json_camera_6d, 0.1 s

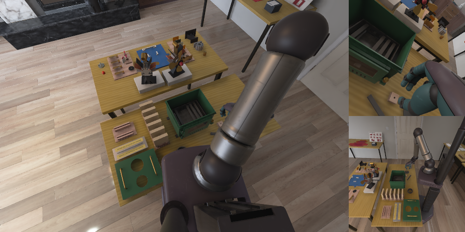R 291 7 842, 2 52 85, -35 -80 49, 19, tips 14 30 124, 24 64 125, 6 63 126, -10 40 66, -22 39 59. Base. Camera 982, 0 -47 -88
{"arm": {"position": [0.291, 0.007, 0.842], "rotation": [-0.938, 0.305, -0.168, -0.347, -0.797, 0.494], "gripper": 0.019, "thumb": [0.014, 0.030, 0.124], "index": [0.024, 0.064, 0.125], "middle": [0.006, 0.063, 0.126], "ring": [-0.010, 0.040, 0.066], "little": [-0.022, 0.039, 0.059]}, "base": [0.000, 0.000, 0.000]}

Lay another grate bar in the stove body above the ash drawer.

{"arm": {"position": [0.323, 0.043, 0.875], "rotation": [-1.000, 0.016, -0.011, -0.019, -0.875, 0.483], "gripper": 0.019, "thumb": [0.015, 0.030, 0.124], "index": [0.024, 0.064, 0.125], "middle": [0.006, 0.063, 0.126], "ring": [-0.010, 0.040, 0.066], "little": [-0.021, 0.039, 0.059]}, "base": [0.000, 0.000, 0.000]}
